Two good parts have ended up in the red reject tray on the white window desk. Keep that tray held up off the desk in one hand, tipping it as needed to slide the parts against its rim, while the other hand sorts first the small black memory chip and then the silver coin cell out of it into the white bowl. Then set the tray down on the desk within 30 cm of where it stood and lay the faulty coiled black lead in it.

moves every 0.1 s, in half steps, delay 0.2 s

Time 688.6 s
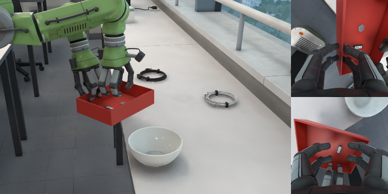C525 R482607485504600498462500407038t518473630i518526630m482526630r482474630e410550457 L461616500524595480574469440000t518506646i518493645m482492645r482506646e381573549

hold
hold
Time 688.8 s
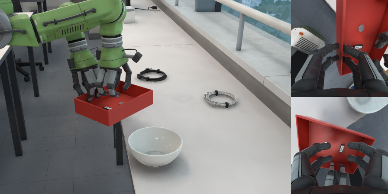C525 R481607486504600498462500408038t518473630i518526630m482526630r482474630e408550456 L460616499524595480573469439000t518506646i518493645m482492645r482506646e381573549

R496508505500500497500t500497500i500503500m500503500r500497500 Le496488502
R494518508498498496500
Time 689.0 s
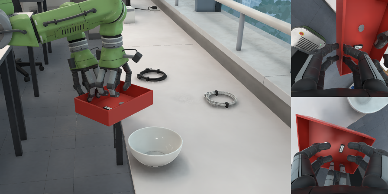C525 R481608486503600499462500408038t518473630i518526630m482526630r482474630e408550456 L461615499523595480573469439000t518506646i518493645m482492645r482506646e381573549

R494538505i500503500m500503500r500497500
R496556502 L497500500
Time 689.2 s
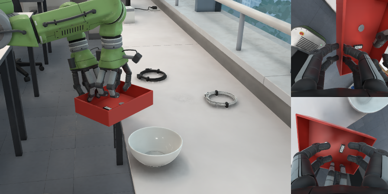C525 R481609487504600498462500408040t518471630i518528630m482528630r482472630e408550456 L461615499523595480573469439000t518506646i518493645m482492645r482506646e381573549

R499556502
R500546500t500505500i500497500m500497500r500503500
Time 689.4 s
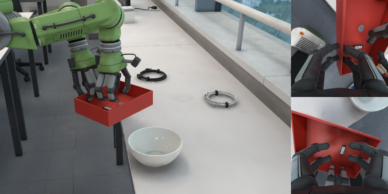C525 R480613487505600498463499407043t518470630i518529630m482529630r482471630e407551456 L460616499523595480573469439000t518506646i518493645m482492645r482506646e381572549

R500532500500500497500t500511500i500491500m500491500r500509500
R498522499t500513500i500488500m500488500r500512500
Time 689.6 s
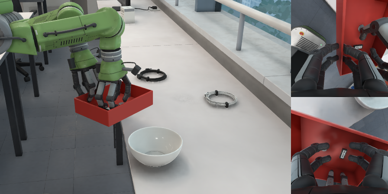C525 R480619487505600498463499407044t518470630i518530630m482530630r482470630e407554456 L461616499523595480573469439000t518506646i518493645m482492645r482506646e381572549

R497510500i500488500m500488500r500512500
Rt500505500i500488500m500488500r500512500
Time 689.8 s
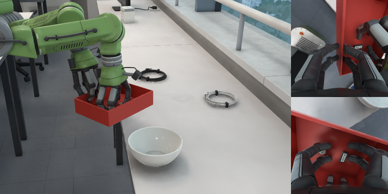C525 R481622487505600497463499407031t518478631i518525630m482525630r482475630e407555456 L461616499523595480573469439000t518506646i518493645m482492645r482506646e381572549

Rt500504500i500495500m500495500r500505500
R498500499t500505500i500495500m500495500r500505500
